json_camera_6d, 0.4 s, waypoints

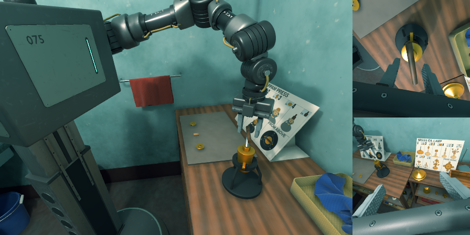R -74 107 -60, 81 16 56, 50 31 -81, 110. L 247 46 564, 8 87 48, 78 24 -58, 45. Base. Camera 586, -8 -88 -48
{"right": {"position": [-0.074, 0.107, -0.060], "rotation": [0.300, -0.938, -0.172, 0.501, 0.308, -0.809], "gripper": 0.110}, "left": {"position": [0.247, 0.046, 0.564], "rotation": [0.619, -0.422, 0.663, 0.781, 0.240, -0.576], "gripper": 0.045}, "base": [0.000, 0.000, 0.000]}

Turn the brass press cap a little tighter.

{"right": {"position": [-0.074, 0.107, -0.060], "rotation": [0.299, -0.938, -0.172, 0.501, 0.308, -0.809], "gripper": 0.110}, "left": {"position": [0.234, 0.009, 0.550], "rotation": [0.734, -0.446, 0.512, 0.620, 0.133, -0.774], "gripper": 0.045}, "base": [0.000, 0.000, 0.000]}
